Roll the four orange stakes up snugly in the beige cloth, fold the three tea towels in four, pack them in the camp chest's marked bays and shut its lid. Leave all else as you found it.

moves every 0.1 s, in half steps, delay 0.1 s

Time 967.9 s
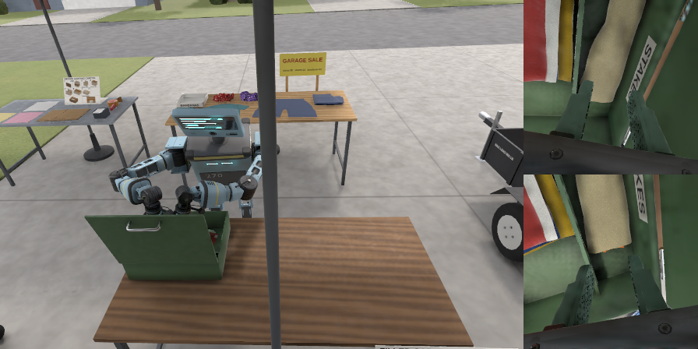C534 R362767520492598480495480402036e311726581 L393766519478596482495480402036e471733564

hold
hold
hold
R486504499
R469506498
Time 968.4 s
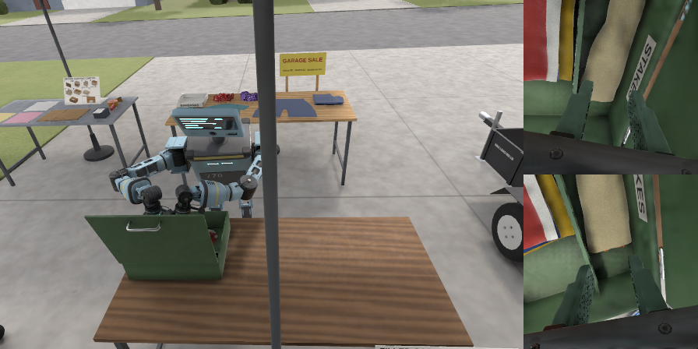C534 R361767520492598480495480402036e310727582 L393766519478596482495480402036e471733564

R452506496
R439508497502500499500
R435510498
R435510498
R434508496
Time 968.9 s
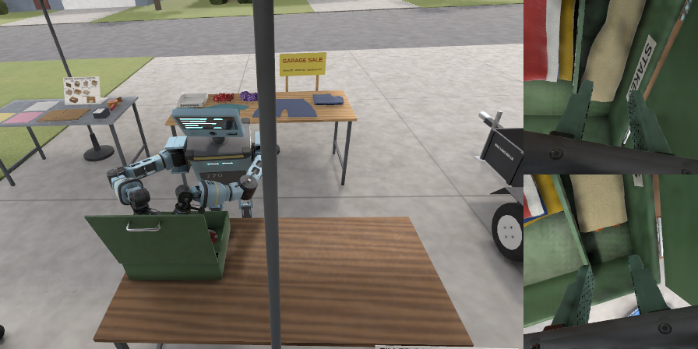C534 R345769519493598481495481402036e304728589 L393766519478596482495480402036e471733564

R434508496
R434510496e481496527
R436510497
R448506497
R462504498
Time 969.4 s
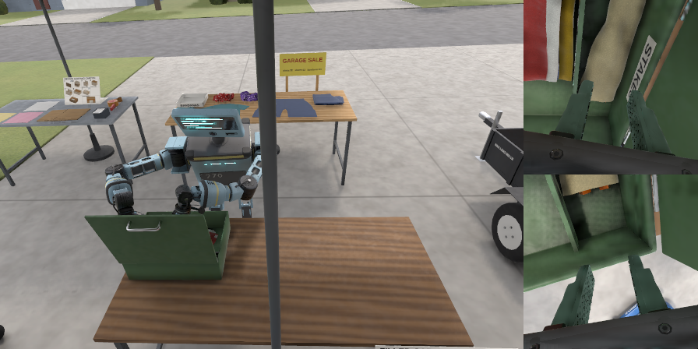C534 R328772518493598481495481402036e299729597 L393766519478596482495480402036e471733564

R480502498
R494502500
hold
hold
R514504498498500501464 L500506497498500501464
R529508497496500501500 L499514493496500501500
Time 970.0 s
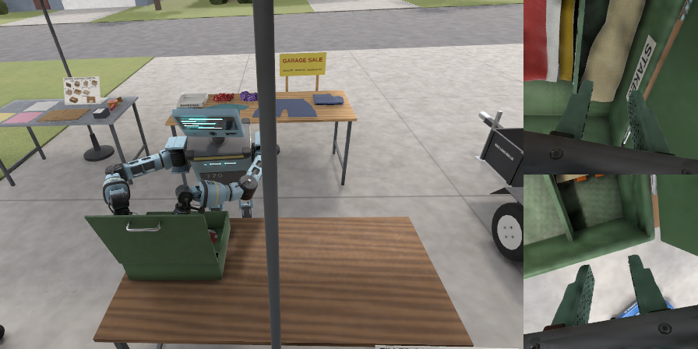C534 R326772518492598481495480402034e298729598 L393766519478596482495480402035e471733564

R547514494493500501500 L501522489493500501500
R559516492490500501500 L501524486492500499500
R566516491490500501500 L501528486492500499500
R565516489490500501500 L501528486490500501500
R565518489492500499500 L501528486490500501500
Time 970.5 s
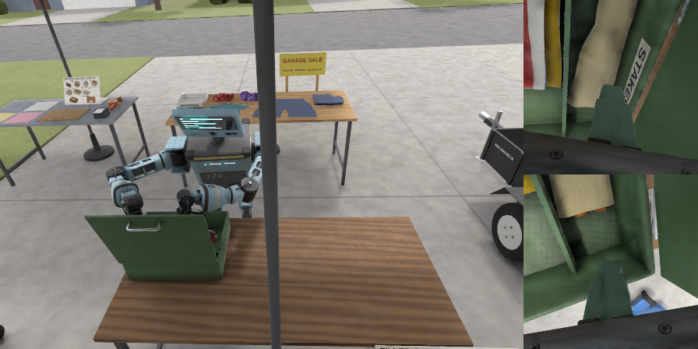C534 R342776516491596473496472404000e302731592 L393773515478594474495473404000e472738563

R563518491492500499500e519504476 L501528486490500501500
R563518491489500499500e520502475 L500528487490500501500
R560520490489500499500 L500528487490500501500
R552528490490500501500 L501536486490500501500
R538534486490500501500 L501542483490500501500
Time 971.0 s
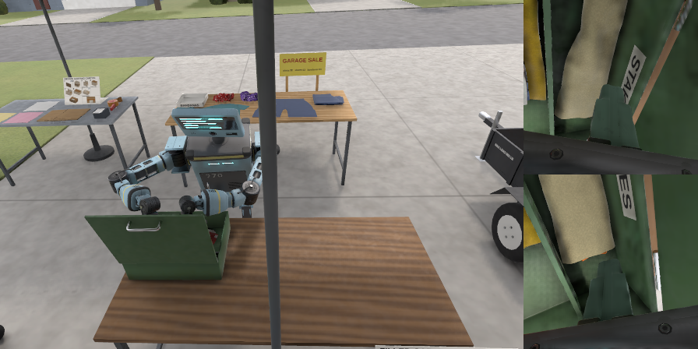C534 R358782513491593464495463407000e307734585 L393781512477591465496464407000e474742564

R523548483490500501500 L500552482490500501500
R507560481492500499500 L499560480490500501500
R500564479492500499500 L497562479490500501500
R499562480490500501500 L499560480490500501500
R500550484492500499500 L500548484493500501500
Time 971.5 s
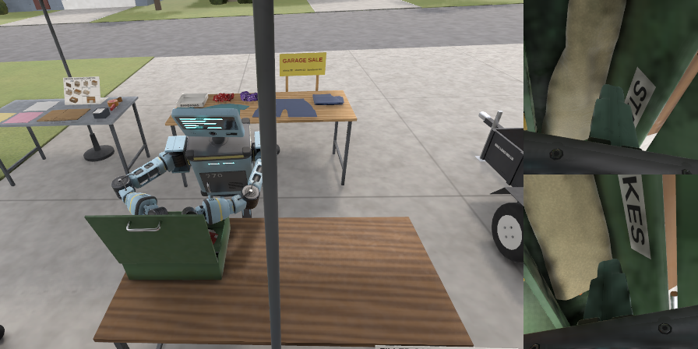C534 R361796508490590457495456410000e310739583 L393795507477588458496456410000e474749565

R499536490494500500500 L501536489496500501500
R499518496 L499518496
L499506498
L500500500
hold
hold
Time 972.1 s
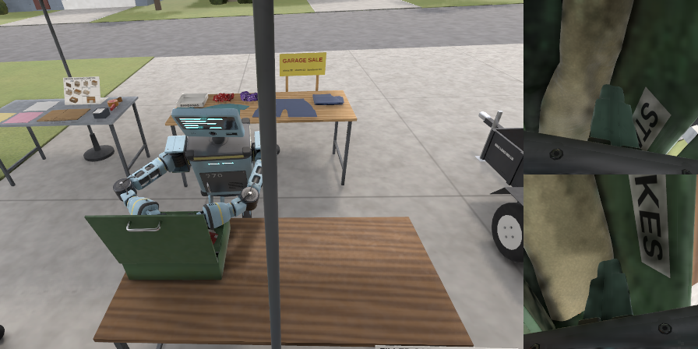C534 R361802506490588454495453412000e311743583 L393802505477587456496454411000e473753567

R500504500 L500504500
R500506500 L500508500
R502510499 L500510500e500498500
R502510499 L500508500
R500510500 L500508500
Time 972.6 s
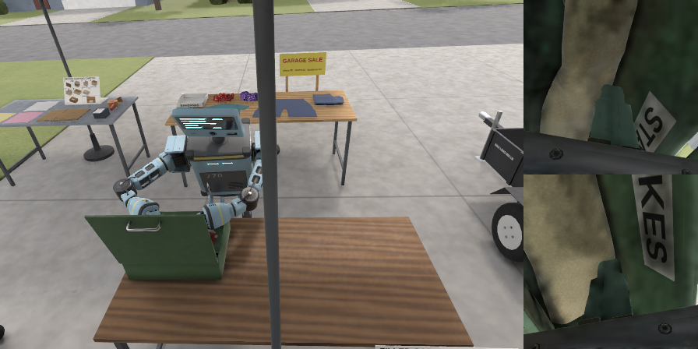C534 R361804506490588454495453412000e311744583 L393804505477587456496454411000e473753567

R498510501 L498510501
R498508501 L498508501
R500508500 L500508500
R499508498 L502510499
R500510500 L500510500
